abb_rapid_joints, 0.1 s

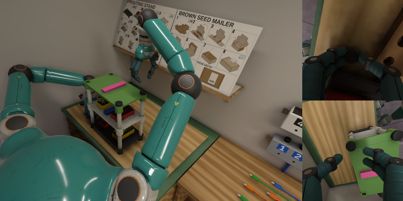R joints 154 44 -80 62 123 -115 -90, 488 -50 399, -1 1 -100, -86 51 1, 39, tips 0 -29 145, 12 28 147, -12 28 146. L joints 118 81 -95 107 100 -75 -131, 503 275 38, 0 0 -100, 100 -1 0, 21, tips 0 19 145, 12 -19 146, -12 -19 147. Torso joints 374. Base. Camera -160 -345 768, 77 30 -57, 41 -91 8
T_ROB_R: MoveAbsJ [154.3,44.0,-80.5,62.3,122.7,-114.9,-89.8], vmax, fine, tool0;
T_ROB_R: g_MoveTo 39.2;
T_ROB_R: Set_thumb [0.0,-28.5,145.2];
T_ROB_R: Set_index [11.5,27.8,146.5];
T_ROB_R: Set_middle [-11.5,27.8,146.3];
T_ROB_L: MoveAbsJ [118.0,81.1,-94.8,107.4,99.6,-74.9,-130.7], vmax, fine, tool0;
T_ROB_L: g_MoveTo 21.1;
T_ROB_L: Set_thumb [0.0,19.3,145.0];
T_ROB_L: Set_index [11.5,-18.9,146.3];
T_ROB_L: Set_middle [-11.5,-19.0,146.6];
Set_torso [374.4];
Set_base [0.0,0.0,0.0];

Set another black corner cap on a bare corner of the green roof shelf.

T_ROB_R: Set_thumb [0.0,-28.3,145.1];
T_ROB_R: Set_index [11.5,28.2,146.4];
T_ROB_R: Set_middle [-11.5,27.9,146.3];
T_ROB_L: MoveAbsJ [119.4,81.7,-93.7,107.3,100.9,-77.1,-131.1], vmax, fine, tool0;
T_ROB_L: g_MoveTo 6.1;
T_ROB_L: Set_thumb [0.0,4.6,139.6];
T_ROB_L: Set_index [11.5,-8.1,142.5];
T_ROB_L: Set_middle [-11.5,-7.2,142.7];
Set_base [0.0,0.1,0.0];
